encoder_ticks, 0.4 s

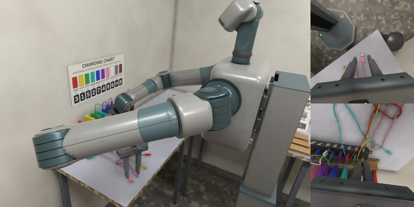R joints 73 9 -94 94 -137 84 -91, 660 63 86, 48 1 -88, 0 100 0, 7. L joints 77 47 -109 138 -118 78 68, 375 206 57, 0 0 -100, 46 89 -1, 42. Torso joints 765. Base. Camera -48 805 733, 44 -80 -41, -86 -50 6
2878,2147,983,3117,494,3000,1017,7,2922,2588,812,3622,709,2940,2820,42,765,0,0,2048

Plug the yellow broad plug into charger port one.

2866,2146,974,3106,482,2986,1018,0,2922,2588,812,3623,709,2940,2820,42,765,0,0,2048
